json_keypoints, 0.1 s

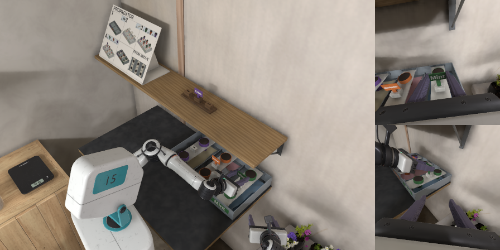R 566 -253 1017, 52 63 -57, 77 -64 0, 76. L 655 -37 1012, 90 13 -43, 15 -99 0, 51. Base. Camera -77 -660 2153, 43 61 -66, 82 -57 -1
{"right": {"points": [502.6, -328.7, 1085.8, 528.8, -222.4, 1017.2, 602.4, -283.6, 1017.2]}, "left": {"points": [547.9, -52.7, 1062.6, 660.6, -71.9, 1011.6, 650.1, -1.5, 1011.5]}, "base": [0.0, 0.0, 0.000]}

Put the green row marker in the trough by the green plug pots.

{"right": {"points": [502.4, -328.7, 1086.0, 528.5, -222.3, 1017.4, 602.1, -283.6, 1017.4]}, "left": {"points": [548.4, -52.7, 1060.7, 660.8, -69.9, 1009.6, 650.7, -3.4, 1009.5]}}
